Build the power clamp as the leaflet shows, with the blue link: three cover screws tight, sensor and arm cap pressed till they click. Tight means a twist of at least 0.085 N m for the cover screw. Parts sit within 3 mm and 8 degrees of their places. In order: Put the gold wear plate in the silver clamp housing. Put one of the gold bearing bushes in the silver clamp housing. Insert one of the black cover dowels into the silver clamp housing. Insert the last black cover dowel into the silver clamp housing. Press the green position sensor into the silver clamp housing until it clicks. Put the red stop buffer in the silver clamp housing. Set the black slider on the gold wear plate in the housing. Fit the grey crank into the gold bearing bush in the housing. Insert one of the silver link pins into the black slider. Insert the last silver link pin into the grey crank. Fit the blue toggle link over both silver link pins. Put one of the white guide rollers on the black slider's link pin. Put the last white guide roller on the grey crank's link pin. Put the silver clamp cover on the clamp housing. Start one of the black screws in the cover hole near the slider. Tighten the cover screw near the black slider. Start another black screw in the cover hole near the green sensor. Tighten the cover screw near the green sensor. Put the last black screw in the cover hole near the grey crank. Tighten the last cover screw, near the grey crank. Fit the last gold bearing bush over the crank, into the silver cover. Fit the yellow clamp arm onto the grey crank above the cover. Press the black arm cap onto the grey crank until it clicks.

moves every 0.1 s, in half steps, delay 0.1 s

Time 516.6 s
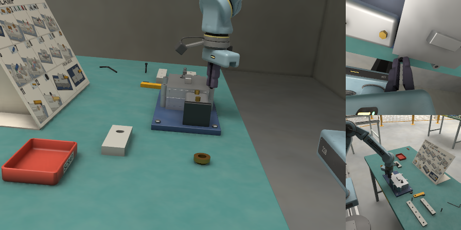C518 R532557497500600500462500592007e582453462

R501500502500548500500
hold
hold
R498500504500460500514
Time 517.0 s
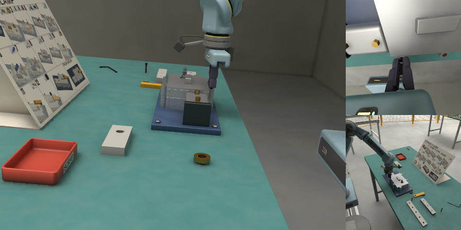C518 R532557497500600499492501600007e580455457

R494500506500418500508
R493500504500396500500
R493500497500388500500
R496500493500384500500
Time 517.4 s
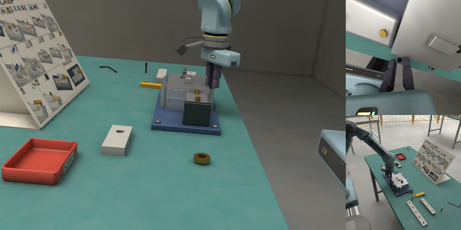C518 R531557497500600500437500577016e582453463

R496500493500380500500
R498500492500382500500
R499500491500384500500
R502500492500382500500
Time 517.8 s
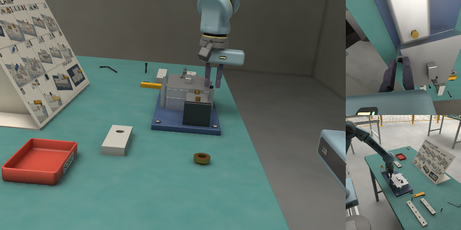C518 R530557496499600500401499511016e584451470

R503500493500384500500
R504500495500382500500
R506500494500382500500
R507500496500382500500
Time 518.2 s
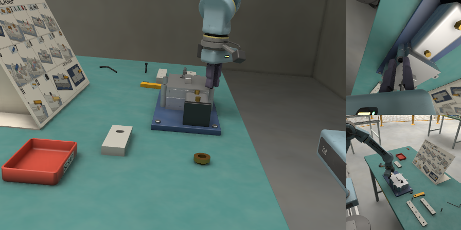C518 R531557494499600500437499422016e587450477

R508500498502382499500
R507500500502384499500
R507500500500384500500
R507500503500384500500
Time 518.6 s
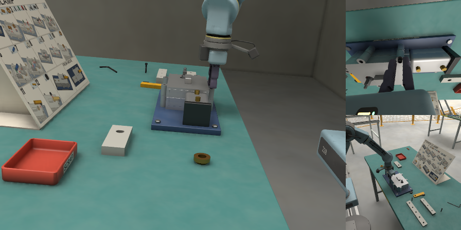C518 R532557494500600501521501402016e589449484

R508500505500386500500
R506500506499390498500
R504500507499388498500
R501500506500390500500
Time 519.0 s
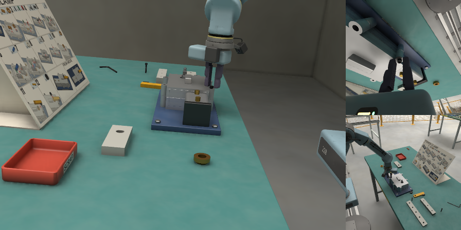C518 R534557495500600500588500452016e591450491

R501500506500388500500
R500500507500388500500
R498500508500390500500
R497500507500394500500
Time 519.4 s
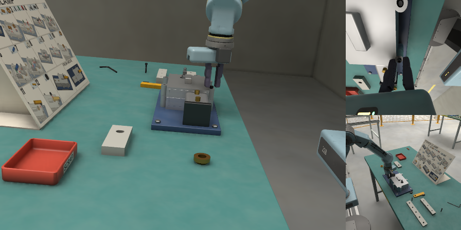C518 R534557496500600501594500533016e593451498

R494500506499398498484
R494500501499428498500
R496500498498470501500
R500500496500518500500
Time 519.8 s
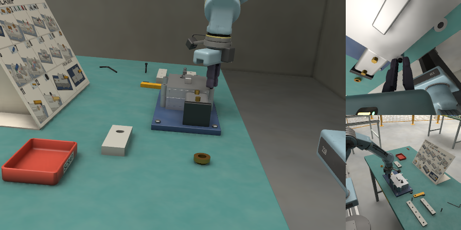C518 R533557497500600501557500582009e593453504

R502500499500564500500
R502500499500594500500
R503500498500606500500
R503500498500614500500
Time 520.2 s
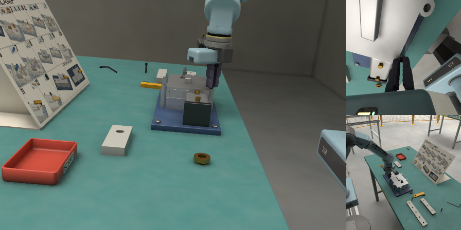C518 R533557496500600500589500546007e593452501

R502500499500616500500
R502500499502612499500
R501500497502614499500
R501500497502614499500
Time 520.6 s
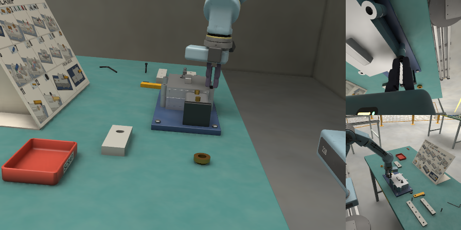C518 R533557495499600500596501473007e591450494

R501500497500614500500
R499500498500614500500
R500500500500618500500
R500500500501620497500
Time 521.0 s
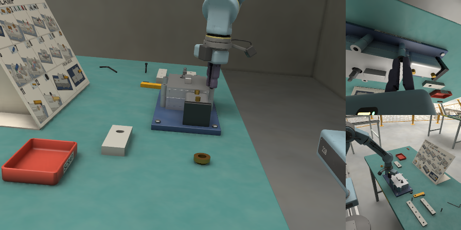C518 R532557495499600500533500406007e590450487

R500500500501618497500
R500500500499618498500
R500500500500620500500
R499500503500622500500
